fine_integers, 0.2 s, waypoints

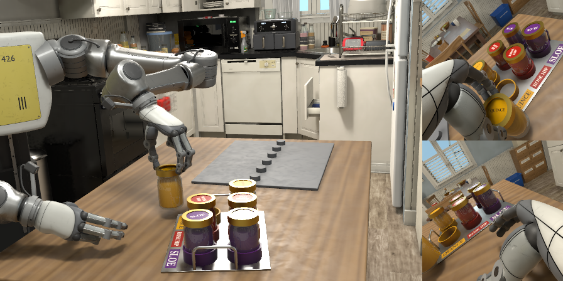R 624 98 44, -12 88 -47, 99 14 0, 76, tips 11 5 133, 25 97 135, 7 97 135, -11 43 71. L 584 276 128, 0 0 -100, -86 -51 0, 53, tips 13 -15 134, 27 -84 136, 7 -84 135, -11 -47 60. Base. Camera 1614 -246 484, -82 51 -25, 54 84 -6
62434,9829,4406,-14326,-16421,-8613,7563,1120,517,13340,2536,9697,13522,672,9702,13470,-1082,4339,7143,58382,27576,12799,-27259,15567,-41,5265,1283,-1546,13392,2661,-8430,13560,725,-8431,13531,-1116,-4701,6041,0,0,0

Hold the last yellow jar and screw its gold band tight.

62411,10336,4449,-14321,-16423,-8612,7556,1149,490,13330,2537,9677,13524,675,9682,13468,-1081,4321,7169,59990,21826,12531,-27017,16114,-7,3742,1083,-4846,12592,2446,-7065,13347,663,-6609,13016,-1115,-4708,6043,-1,-3,-3
